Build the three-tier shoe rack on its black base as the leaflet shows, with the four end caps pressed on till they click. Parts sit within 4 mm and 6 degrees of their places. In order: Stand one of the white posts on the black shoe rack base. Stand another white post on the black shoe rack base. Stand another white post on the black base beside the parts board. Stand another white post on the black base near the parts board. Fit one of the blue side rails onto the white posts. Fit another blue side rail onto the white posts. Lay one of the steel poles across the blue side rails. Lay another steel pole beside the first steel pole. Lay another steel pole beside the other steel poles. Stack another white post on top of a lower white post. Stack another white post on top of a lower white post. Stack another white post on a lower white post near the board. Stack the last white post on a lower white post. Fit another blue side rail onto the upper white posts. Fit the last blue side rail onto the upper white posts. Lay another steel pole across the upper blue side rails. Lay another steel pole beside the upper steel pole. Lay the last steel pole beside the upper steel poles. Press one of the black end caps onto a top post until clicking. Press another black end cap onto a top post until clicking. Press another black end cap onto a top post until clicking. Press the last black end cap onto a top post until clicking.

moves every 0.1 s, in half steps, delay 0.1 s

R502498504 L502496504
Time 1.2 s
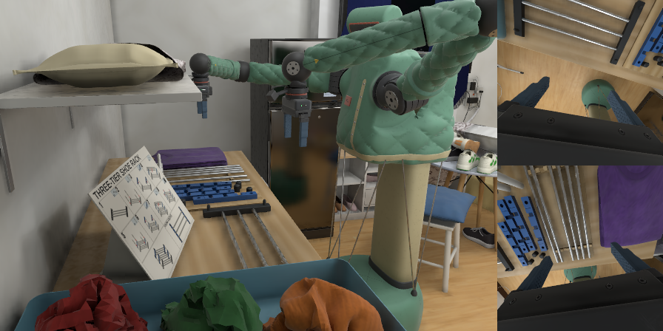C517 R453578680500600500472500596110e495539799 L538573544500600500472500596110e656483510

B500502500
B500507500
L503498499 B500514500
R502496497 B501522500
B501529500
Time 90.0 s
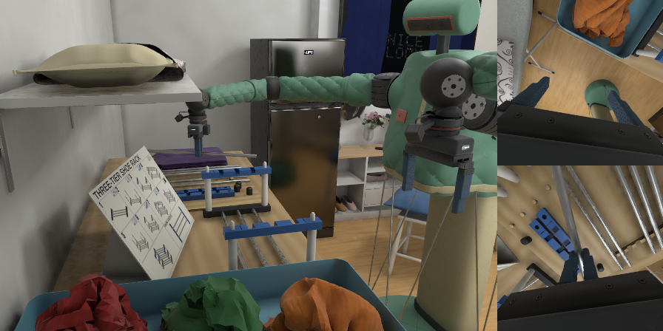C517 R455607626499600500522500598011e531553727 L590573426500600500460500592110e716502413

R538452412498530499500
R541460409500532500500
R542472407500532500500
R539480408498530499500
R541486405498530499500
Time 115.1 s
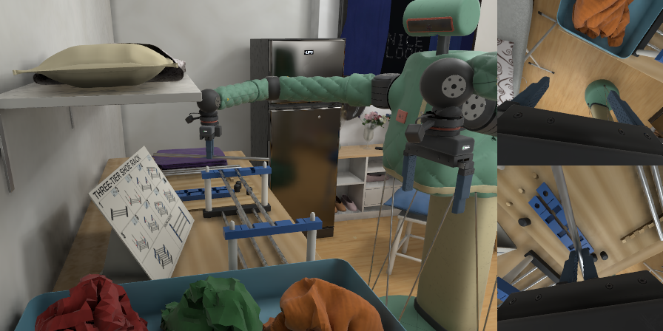C517 R467606618499600500519500598011e532553728 L590573426500600500460500592110e716502413

R559438431498534499500
R559448424500534500500e469480450
R559460417500534500500e465482442
R557474410498534499500e464490432
R553486408498536499500
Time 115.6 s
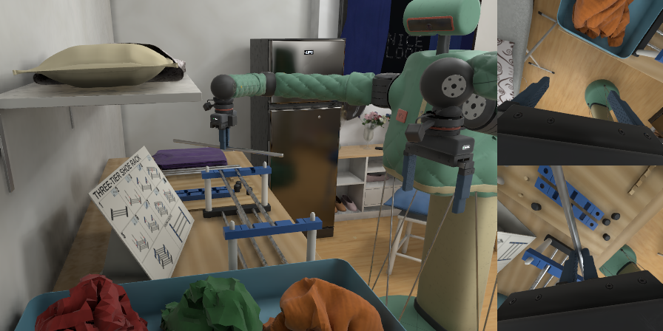C517 R483593597500600500549500587011e525548718 L590573426500600500460500592110e716501413

R553496405500536500500
R553500405500534500500
R552504407497534501500
R550504406497534501500e469504411
R549506407500534500500e471502405
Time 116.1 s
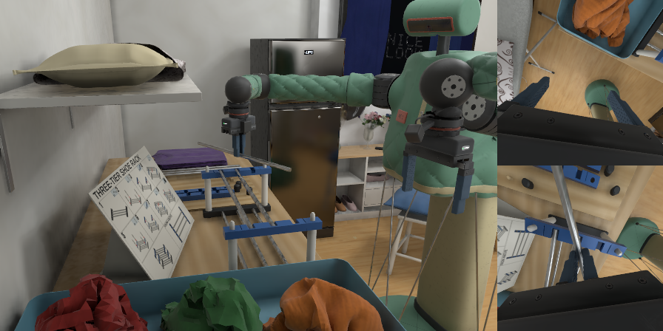C517 R496593571500600500575500566011e516548698 L590573426500600500460500592110e716502414

R550506406500534500500e473506404
R550510406500534500500e477510402
R549508407497532501500e482506398
R550508406497534501500
R547508411499532502500
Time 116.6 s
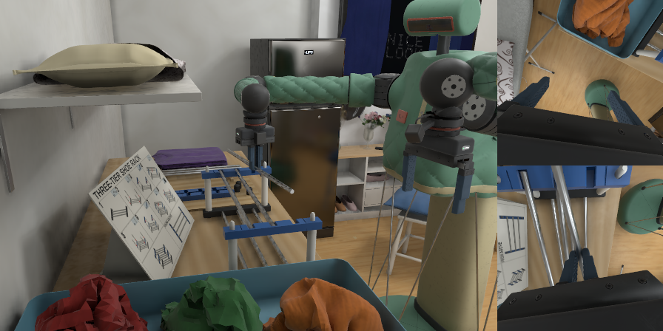C517 R509596544500600500592500538011e510548673 L590573426500600500460500592110e716502414

R543510420500524500500
R537508431498514499500
R526506455498506499500
R517502475
R506500492
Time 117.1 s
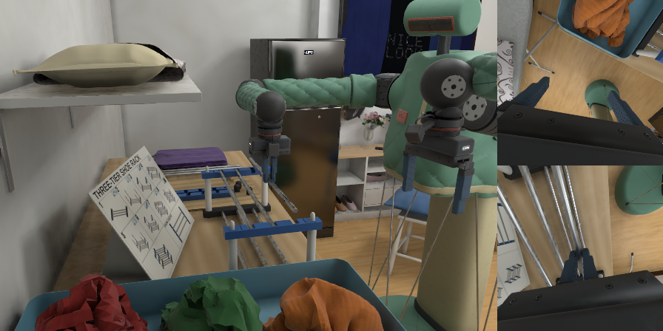C517 R518599525500600500597500523011e508549652 L590573426500600500460500592110e715501414

R503498499499500502500
R502496501
hold
hold
hold
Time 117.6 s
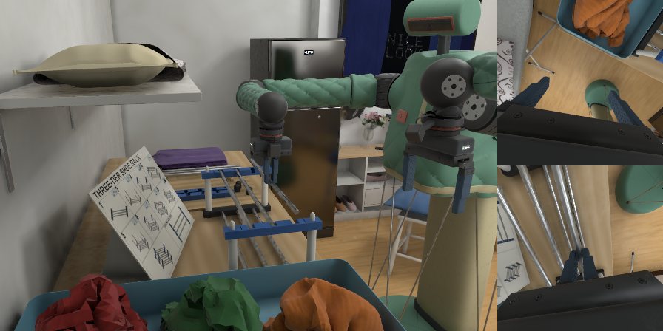C517 R519599524499600500597501523011e508549650 L590573426500600500460500592110e716501414

R503506499497500498500
R502516497495500497500
R501522498
R502522501
R502516508
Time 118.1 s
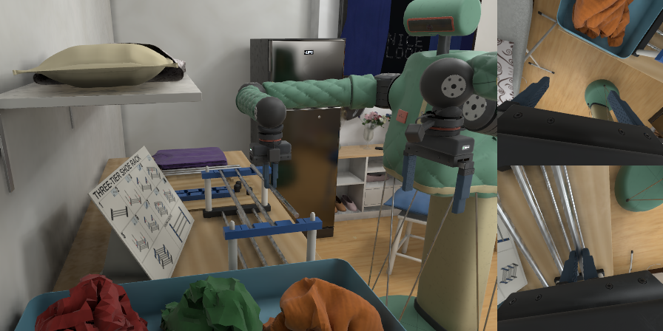C517 R519604523501600498597500523011e508553651 L590573426500600500460500592110e716501414

R501510513
R499506512502500501500
R500506507504500501500
R502504501504500501500
R502504497503500502500
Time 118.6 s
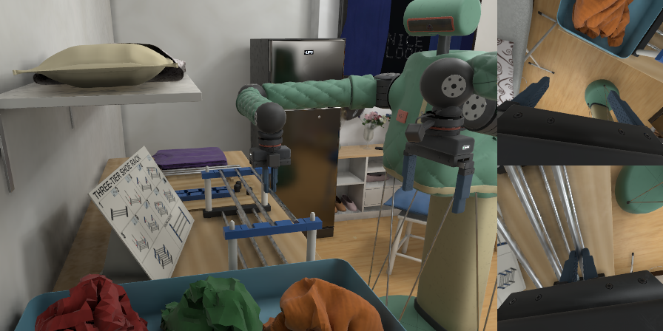C517 R519606525501600500597499523011e508554652 L590573426500600500460500592110e716501414

R501504498
R502504501
hold
hold
hold
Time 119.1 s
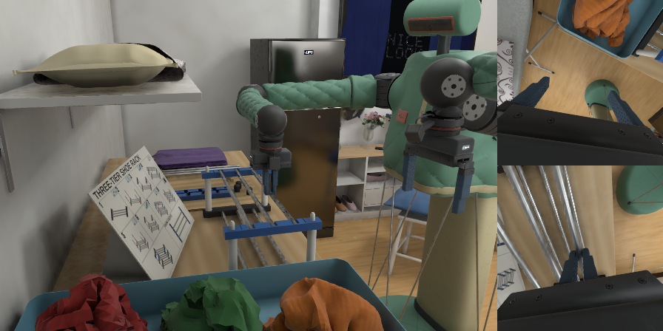C517 R519608524500600501597500523011e508554650 L590573426500600500460500592110e716501414

R502500501500500500519
hold
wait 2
R502496504
hold
hold
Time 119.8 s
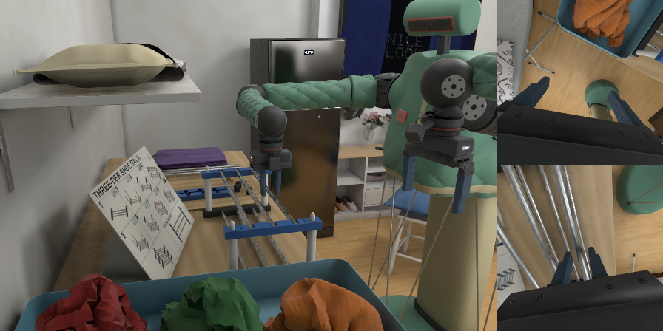C517 R519608524500600501597500523030e508554650 L590573426500600500460500592110e716501414

hold
R502486501
R501476503
R493464510
R485456519500498500500
R469454532499492502500
